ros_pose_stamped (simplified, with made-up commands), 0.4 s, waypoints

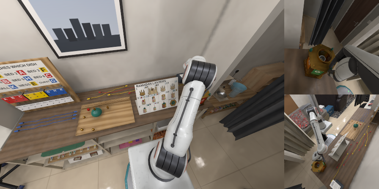R 492 -511 950, 3 -2 -100, -64 -77 -1, 0, tips 19 54 176, 23 82 177, 10 64 89, -15 61 80, -31 59 72. Base. Head -15 48. Camera 17 135 1597, 65 -17 -74, -26 -97 0
pose: {position: {x: 0.4925, y: -0.5111, z: 0.9500}, orientation: {x: 0.940, y: -0.340, z: 0.019, w: 0.002}}
gripper: {position: 0.0000}
thumb: {thumb_x: 0.0185, thumb_y: 0.0543, thumb_z: 0.1756}
index: {index_x: 0.0226, index_y: 0.0820, index_z: 0.1774}
middle: {middle_x: 0.0095, middle_y: 0.0644, middle_z: 0.0892}
ring: {ring_x: -0.0148, ring_y: 0.0608, ring_z: 0.0799}
little: {little_x: -0.0311, little_y: 0.0595, little_z: 0.0725}
base: {forward: 0.0000, left: 0.0000, turn_left: 0.000}
head: {pan: -0.260, tilt: 0.837}

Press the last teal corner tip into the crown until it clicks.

pose: {position: {x: 0.4914, y: -0.5098, z: 0.9390}, orientation: {x: 0.940, y: -0.340, z: 0.016, w: 0.001}}
thumb: {thumb_x: 0.0240, thumb_y: 0.0820, thumb_z: 0.1648}
index: {index_x: 0.0271, index_y: 0.0553, index_z: 0.1666}
middle: {middle_x: 0.0095, middle_y: 0.0646, middle_z: 0.0893}
ring: {ring_x: -0.0145, ring_y: 0.0607, ring_z: 0.0796}
little: {little_x: -0.0305, little_y: 0.0595, little_z: 0.0732}
head: {pan: -0.261, tilt: 0.837}
